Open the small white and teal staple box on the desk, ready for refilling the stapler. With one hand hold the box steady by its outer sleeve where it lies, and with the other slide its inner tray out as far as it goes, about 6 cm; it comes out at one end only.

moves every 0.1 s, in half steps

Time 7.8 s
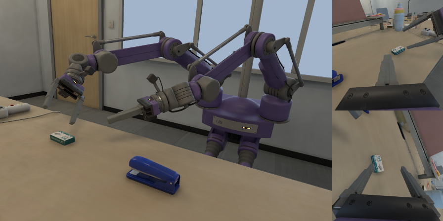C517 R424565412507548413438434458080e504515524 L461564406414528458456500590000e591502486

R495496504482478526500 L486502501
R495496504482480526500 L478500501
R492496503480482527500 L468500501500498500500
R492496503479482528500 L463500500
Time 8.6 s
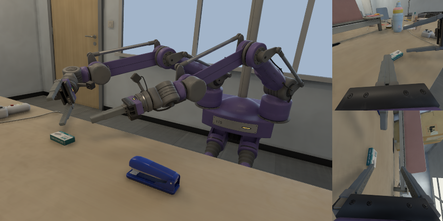C517 R421563413516525404482406473080e498525525 L448565406414528457455500590000e584513486

R493498500479490528500 L466514501
R493498500479492528500 L468518501
R496498501482494523500 L478516501
R496498501486496515500 L486512501
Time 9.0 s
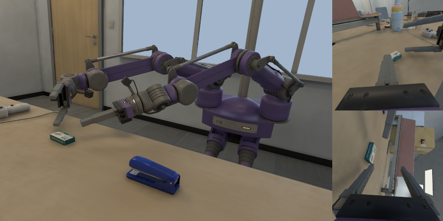C517 R420562414518513403503401487080e496531526 L442568407414528457455500590000e580521486

R497498500492498509500
hold
hold
hold
hold
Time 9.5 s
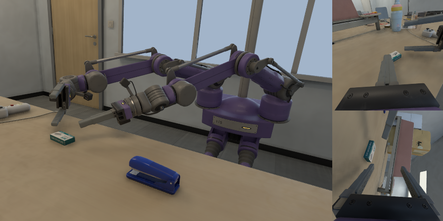C517 R419562414519511402507401491080e495533526 L441569407414528457455500590000e579522486

R500504497 L496502498
R501508494 L492506496
R499516488 L483510490
R497522482 L475516486497500500500
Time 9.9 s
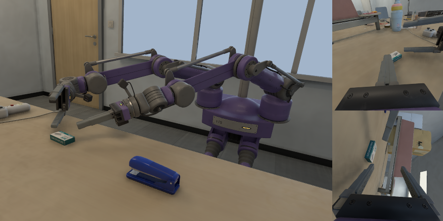C517 R419564412519511402507401491080e495536525 L439570406414528457455500590000e578526485

R498522481498502501500 L475520486
R501520482 L477522490500500500500
R502512489 L487520492
L492518496
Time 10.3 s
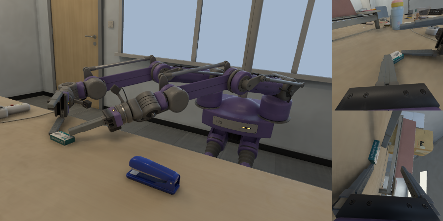C517 R419568409518510402507401491080e495543524 L434574403414528457456501590000e575541485

R500500500 L497512500
L500508500
L500506500
R499502498
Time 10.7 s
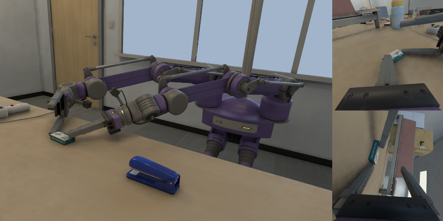C517 R419568409518510402507401491080e495543524 L434576403414527457455501589000e574543485

hold
hold
hold
hold
R502500499
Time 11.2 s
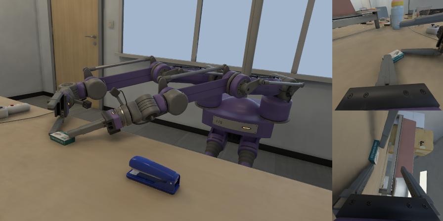C517 R419568409518510402507401491080e495543524 L434576403414527457455501589000e574543485

R505500496
R508502494
R508502491503502500500
R510502490
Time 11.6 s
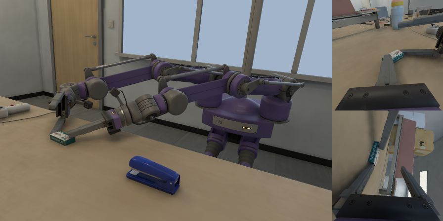C517 R421568408517511402507401491080e496540523 L434576403414527457455501589000e574543485

R510502493
R506502495
hold
hold
hold
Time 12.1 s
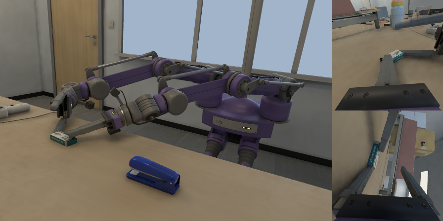C517 R422568407517511402508401490080e497537523 L434576403414527457455501589000e574543485

R497500502
R494500509
R490500517
R488500521
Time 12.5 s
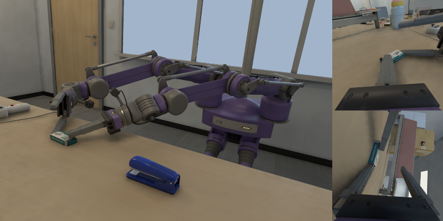C517 R421568409517511402507401490080e496537524 L434576403414527457455501589000e574543485

R490500523500500497500 L500502497
R492500519504502492500 L500498497
R495498514509504486500 L502494499499500498500
R502496506513506478500 L503488500496502498500
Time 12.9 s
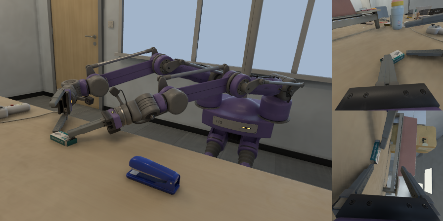C517 R420568413516514402499401485080e496533525 L434575403414527457456502590000e575543485

R506494501517506472460 L506486501494502495500
R508494497517508470460 L510488500491502492500
R506496498519510468460 L508490501487504490500
R507496500519512468460 L508492501484504489500
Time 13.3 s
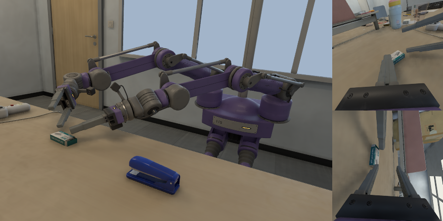C517 R421567413514524404475407473045e498526525 L436572403415529457458512590000e575537485

R506498498517512470460 L509494498484504489500
R506500498517512470462 L509496498486504491500
R503500498517514470500 L508498497486502491500
R503500498516516471500 L506500498486502488500
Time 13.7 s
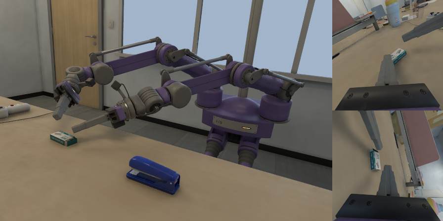C517 R422566412511533406452419466000e500521524 L437571403416531455462525589000e576533485

R505502496516516471500 L504500499486504488500
R505504496516518471500 L505500496484504489500
R505504496516518471500 L505502496484504489500
R503506498514518472500 L505502496486502491500
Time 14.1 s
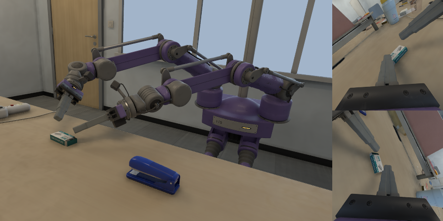C517 R423567411507542410431437465000e503517524 L438572402417533454467538586000e577531485

R502506496514520472500 L504502495486502491500
R504506495514522472500 L502502496488502491500
R504506495512522473500 L502502496491502492500
R504508495512524473500 L502500499494502495500
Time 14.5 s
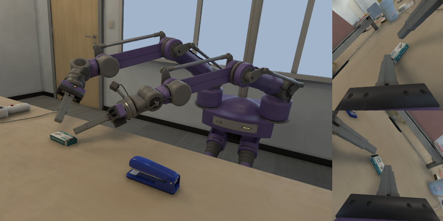C517 R424569411502550414415456472000e505514523 L439572401419534452471547583000e576532485

R502508493511524474500
R502508493511524474500
R502510493511526474500
R506510491509528476500
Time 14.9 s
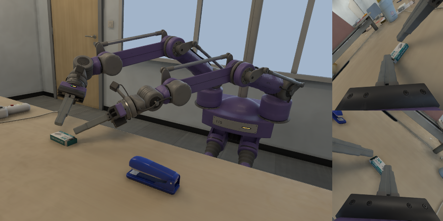C517 R424571409497557418404475487000e507512522 L439572401419534452471547583000e576531485

R506510491508528477500
R504510489508528477500
R504512489506528478500
R504512489506526481500
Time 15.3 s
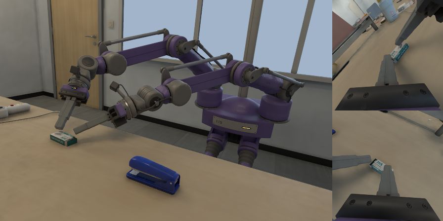C517 R425573407490562423401492507000e510511520 L439572401419534452471547583000e576531485

R504512492502524483500
R504514492502516489500
R504516495502508493500
R499514498
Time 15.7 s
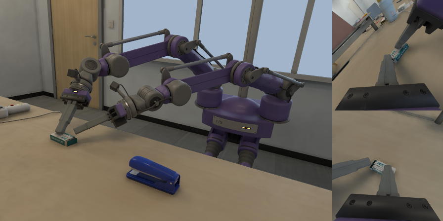C517 R426576405487565425401500517000e511511518 L439572401419534452471547583000e576531485

R500510500500502500500
hold
R499508498
hold
hold
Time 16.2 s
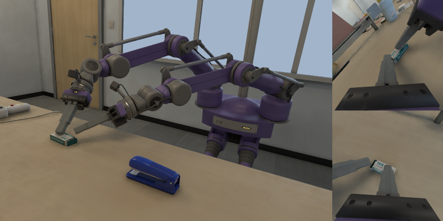C517 R426576405486564424402500518000e511511518 L439572401419534452471547583000e576531485

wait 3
L497504500
hold
L499502498
hold
hold
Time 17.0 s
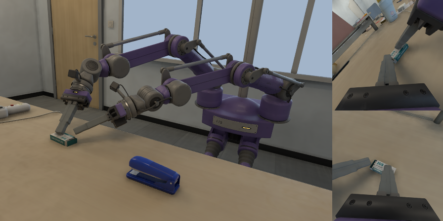C517 R426576405486564424402500518000e511511518 L439572401419534452471547583000e576532485

L496502498
L495506496
L492510496
L491512494
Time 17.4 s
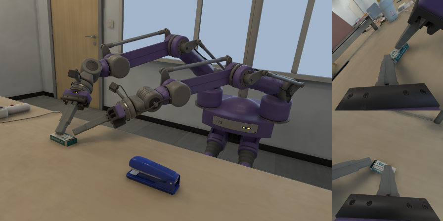C517 R426576405486564424402500518000e511511518 L438573401419534452471547583000e576535485

L492512496
L495512496
L498510497
L499508498
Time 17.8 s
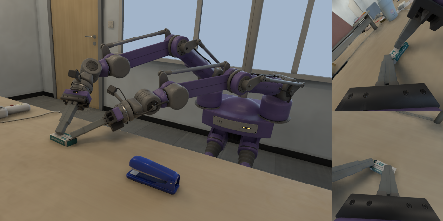C517 R426576405486564424402500518000e511511518 L437575400419534452471547583000e575540485

L500506497
L503504498
L508502494
L511500492
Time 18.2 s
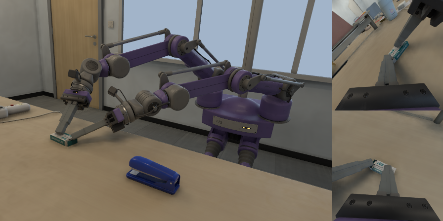C517 R426576405486564424402500518000e511511518 L438576400419534452471547583000e575538485

L516502488502500499500
L521502484
L524502485
L524502485
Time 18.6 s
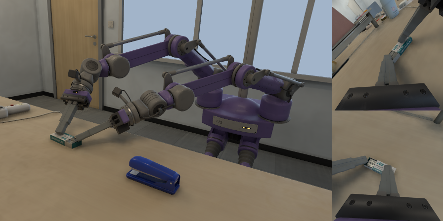C517 R426576405486564424402500518000e511511518 L443576397419534453471547583000e578532483

L522502483
L521502484
L518502487
L513502490
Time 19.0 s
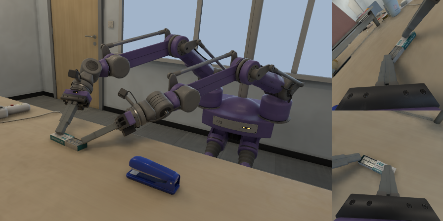C517 R426576405486564424402500518000e511511518 L447576394419534453471547583000e580528482

L507502492
L504502495
L502502496
hold
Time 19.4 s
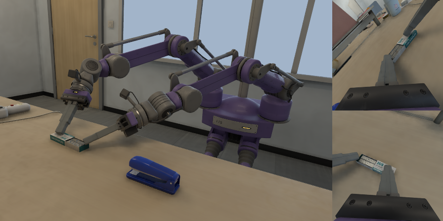C517 R426576405486564424402500518000e511511518 L449576393419534453471547584000e581527481

hold
L500500497
L500496497
L502492499
R499506498 L501486502500500500540
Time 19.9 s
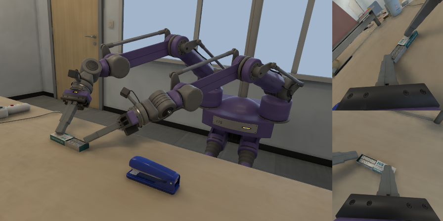C517 R426576405486564424402500518000e511511518 L449574393419535453471547583000e581526481

R500500500 L506478505500500500540
R500492500502498499540 L516472508500500500540
R502478506500500500540 L528466514500500500540
R505466516500500500540 L536462515500500500540
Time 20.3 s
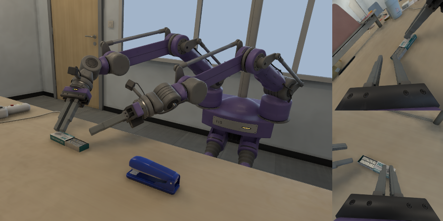C517 R426573406487564425402500517015e512510519 L453568396419534453471547583036e584517483

R513460530500500500540 L542462519500500500540
R515456541500500500540 L542466519500500500536
R520454550500500500540 L542468519
R521456552500500500529 L538470517
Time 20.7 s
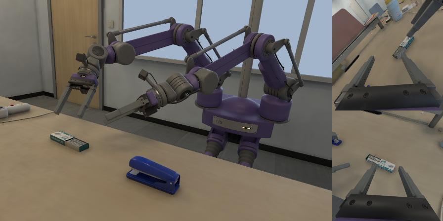C517 R430563416486564425402500518072e516498524 L462560400419534453471547583080e591503486

R518464544 L530476513
R511474532 L519484508
R505486516 L508494504
R502494506 L503498500
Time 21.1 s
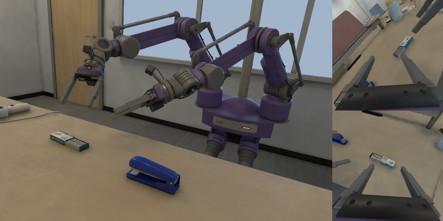C517 R432558422486564425402500518080e521491529 L466557401419534453471547583080e595498487

L500500500
hold
hold
hold
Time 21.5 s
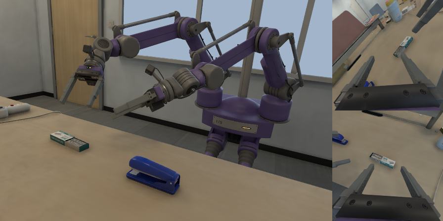C517 R432558422486564425402500518080e521491529 L466557401419534453471547583080e595498487

hold
hold
hold
hold
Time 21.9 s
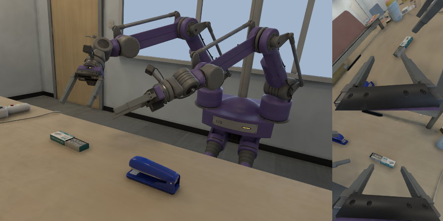C517 R432558422487564425402500517080e521491529 L466557401419534453471547583080e595498487

done
